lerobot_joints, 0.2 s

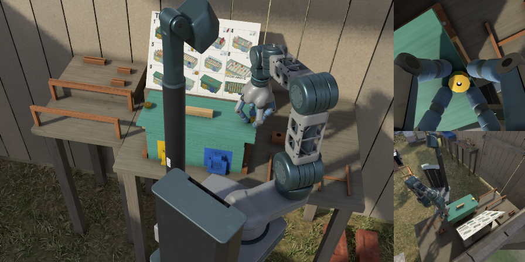R joints 22 -80 -3 115 0 68 -168, 370 195 194, 0 0 -100, -68 -73 0, 34, tips 0 -27 158, 27 0 157, 0 27 157, -27 0 157. Torso joints 574. Base. Camera -606 -364 1223, 54 46 -70, 66 -75 2
{"j1.pos": 21.8, "j2.pos": -80.4, "j3.pos": -3.1, "j4.pos": 115.3, "j5.pos": -0.4, "j6.pos": 67.8, "j7.pos": -168.1, "grip.pos": 21, "thumb_x.pos": 0.0, "thumb_y.pos": -26.6, "thumb_z.pos": 157.5, "index_x.pos": 26.7, "index_y.pos": 0.0, "index_z.pos": 157.4, "middle_x.pos": 0.0, "middle_y.pos": 26.9, "middle_z.pos": 157.1, "ring_x.pos": -27.0, "ring_y.pos": 0.0, "ring_z.pos": 157.3, "t1.pos": 574.4, "forward.pos": 0.0, "left.pos": 0.0, "turn_left.pos": 0.0}

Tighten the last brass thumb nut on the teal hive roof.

{"j1.pos": 21.8, "j2.pos": -80.4, "j3.pos": -3.1, "j4.pos": 115.3, "j5.pos": -0.4, "j6.pos": 67.7, "j7.pos": -167.8, "grip.pos": 21, "thumb_x.pos": 0.0, "thumb_y.pos": -26.4, "thumb_z.pos": 157.0, "index_x.pos": 26.3, "index_y.pos": 0.0, "index_z.pos": 157.7, "middle_x.pos": 0.0, "middle_y.pos": 27.0, "middle_z.pos": 157.1, "ring_x.pos": -26.3, "ring_y.pos": 0.0, "ring_z.pos": 157.6, "t1.pos": 574.4, "forward.pos": 0.0, "left.pos": 0.0, "turn_left.pos": 0.0}
